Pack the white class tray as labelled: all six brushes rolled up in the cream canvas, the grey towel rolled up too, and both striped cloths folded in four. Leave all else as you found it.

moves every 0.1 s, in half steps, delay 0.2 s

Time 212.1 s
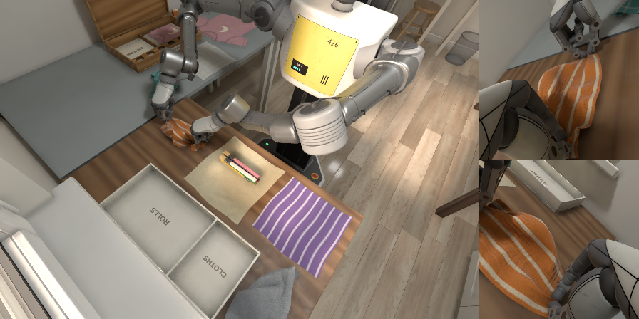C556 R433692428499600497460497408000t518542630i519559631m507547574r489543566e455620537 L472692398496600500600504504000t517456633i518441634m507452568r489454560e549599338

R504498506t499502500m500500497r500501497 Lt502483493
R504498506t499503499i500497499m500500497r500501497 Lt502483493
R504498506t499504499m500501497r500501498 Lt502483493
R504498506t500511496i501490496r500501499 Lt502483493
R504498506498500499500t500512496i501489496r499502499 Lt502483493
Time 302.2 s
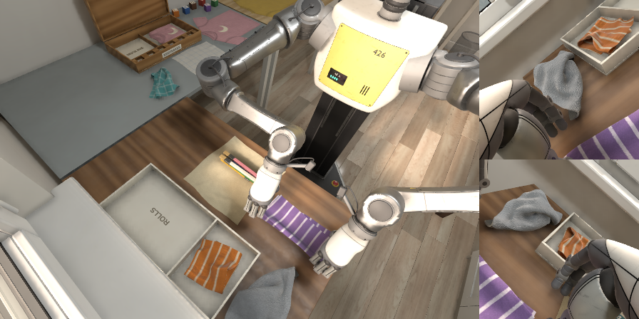C556 R526674324502600504451505413039t514523634i525578635m507579635r489579632e482626418 L567675288504600503570495571036t514475634i525423635m506423635r489423632e661577298

R487478540497480501500r500501500 L515488511499510504500t500501500
R483480545497476501500t499497500i500503500m499503500r500503500 L515488511497510501500
R480480548498474499500t500498500r500502500 L515490511497510501500t500501500i500499500m500499500r500499500
R477482551498474499500t499497500i500503500m500503500r500503500e468472567 L518490510499512502500
R475482553498472499500t500498500i500501500m500501500 L520490511499512502500
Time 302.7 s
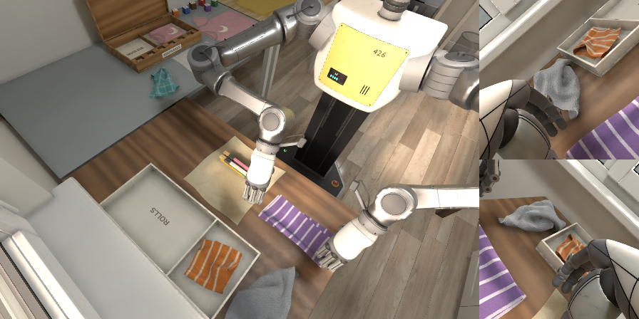C556 R522668335500600501470501405047t513519634i525583635m506583635r489583632e474622432 L571672290501600501576498564038t514476634i525422635m506422635r489422632e668576299

R473482557498470499500t499497500i500503500m500503500r500503500 L520492511499512502500
R472484560500468500500t500499500i500502500m500501500r500501500 L519494512500512500500t500501500
R471486562500468500500t499496500i500504500m500504500r500504500 L519496512500514500500
R473488558501468498500 L519496512500514500500
R482492536501480498500 L515498507500508500500
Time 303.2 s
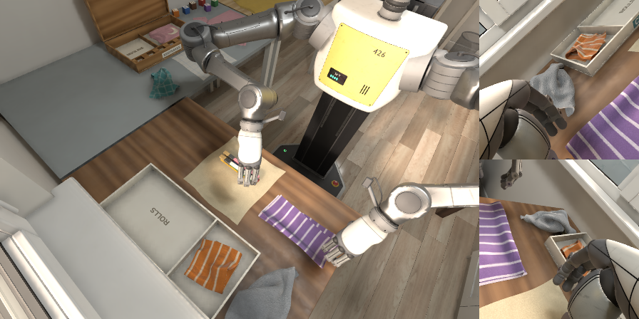C556 R515663349499600500497500400054t513516634i525586635m506586635r489586632e467613453 L576670293500600500583500555039t514477634i525421635m506421635r489421632e675575301

R494496513 L506498502
R499500502
hold
hold
hold
